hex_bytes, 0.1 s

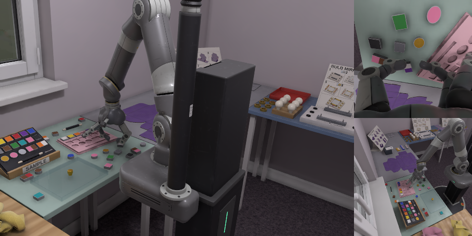R -233 712 1396, -1 99 14, -95 -5 30, 30, tips 0 -28 158, 30 125 157, 0 25 160, -30 122 160. Base. Camera 756, 3 39 92, 100 -7 0

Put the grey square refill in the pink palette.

86E78C8017EF7D37D1CD4800800800800800800800800800800800800800800800
